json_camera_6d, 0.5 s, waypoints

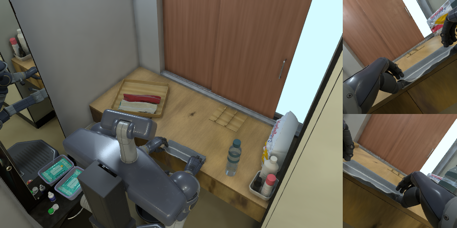R 125 273 1698, 24 11 97, 40 -92 1, 11, tips 15 35 124, 21 61 126, 4 60 125, -13 61 122, -28 61 109. L -37 194 1775, 51 27 82, -53 85 5, 10, tips 15 -35 124, 21 -59 125, 4 -60 126, -13 -59 121, -28 -61 110. Base. Camera 2235, -1 -70 -72
{"right": {"position": [0.125, 0.273, 1.698], "rotation": [-0.886, -0.382, 0.262, 0.397, -0.918, 0.006], "gripper": 0.011, "thumb": [0.015, 0.035, 0.124], "index": [0.021, 0.061, 0.126], "middle": [0.004, 0.060, 0.125], "ring": [-0.013, 0.061, 0.122], "little": [-0.028, 0.061, 0.109]}, "left": {"position": [-0.037, 0.194, 1.775], "rotation": [0.681, 0.456, -0.573, -0.525, 0.849, 0.051], "gripper": 0.010, "thumb": [0.015, -0.035, 0.124], "index": [0.021, -0.059, 0.125], "middle": [0.004, -0.060, 0.126], "ring": [-0.013, -0.059, 0.121], "little": [-0.028, -0.061, 0.110]}, "base": [0.000, 0.000, 0.000]}

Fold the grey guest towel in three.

{"right": {"position": [0.121, 0.276, 1.695], "rotation": [-0.879, -0.398, 0.264, 0.456, -0.862, 0.220], "gripper": 0.021, "thumb": [0.015, 0.029, 0.124], "index": [0.021, 0.064, 0.125], "middle": [0.004, 0.064, 0.125], "ring": [-0.013, 0.065, 0.122], "little": [-0.027, 0.067, 0.109]}, "left": {"position": [-0.040, 0.197, 1.773], "rotation": [0.695, 0.439, -0.569, -0.611, 0.778, -0.146], "gripper": 0.020, "thumb": [0.015, -0.030, 0.124], "index": [0.021, -0.064, 0.125], "middle": [0.004, -0.064, 0.125], "ring": [-0.013, -0.064, 0.122], "little": [-0.027, -0.067, 0.109]}, "base": [0.000, 0.000, 0.000]}
